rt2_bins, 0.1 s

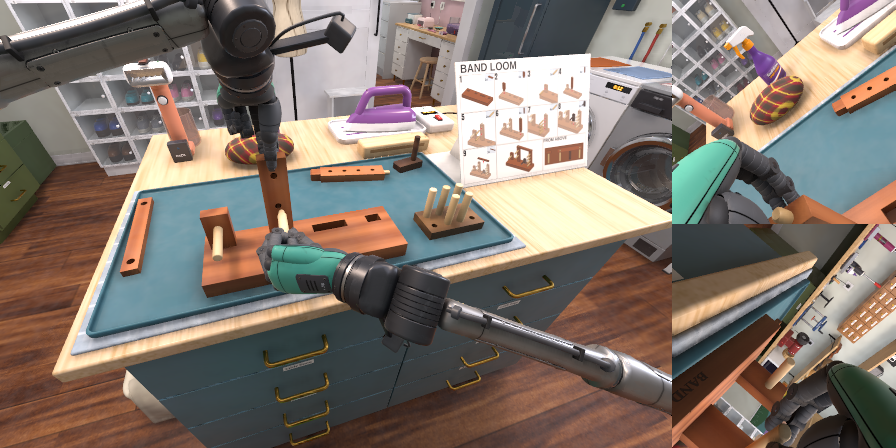R 475 44 110, 96 26 -8, -27 95 -17, 4, tips 16 37 124, 25 57 126, 6 55 125, -10 43 56, -22 42 50. L 564 66 200, 0 -1 -100, -98 -21 0, 14, tips 15 -29 125, 23 -58 125, 7 -58 126, -10 -43 56, -22 -42 51. Base. Head -4 33. Camera 145 -6 415, 76 -6 -65, -7 -100 1

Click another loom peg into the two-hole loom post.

0 129 128 129 129 124 131 255 128 128 128 128 128 128 128 128 128 128 128 128 128 128 128 128 128 128 128 128 128 255 128 128 128 128 128 128 128 128 128 128 128 128 128 128 128 128 128 128 128 128
